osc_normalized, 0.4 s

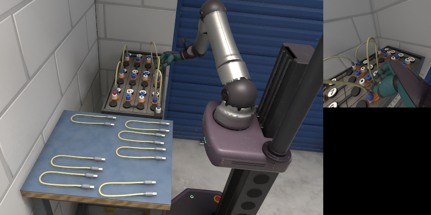R 346 -521 76, 61 43 -67, 59 -81 1, 7, tips 19 32 124, 16 62 126, 7 45 63, -10 43 56, -22 42 51. Base. Camera 331 763 792, -1 -79 -61, -99 -5 9

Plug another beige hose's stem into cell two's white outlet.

[0.000, 0.000, 0.000, 0.006, 0.004, -0.001, 0.82, -0.022, -0.013, 0.006, -0.003, 0.006, -0.003, -0.003, -0.011, 0.032, 0.001, -0.010, 0.044, 0.003, -0.012, 0.025, 0.000, 0.000, 0.000]
